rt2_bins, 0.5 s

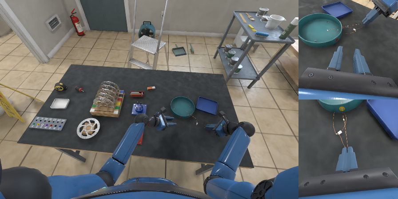R 473 -364 825, 40 41 -82, 71 -70 0, 2. L 478 -127 876, 26 -81 -53, -95 -31 0, 30. Base. Camera 103 2 1611, 59 2 -81, 4 -100 0

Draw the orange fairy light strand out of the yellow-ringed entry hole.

0 128 128 128 128 128 128 255 128 128 128 128 128 128 173 128 128 128
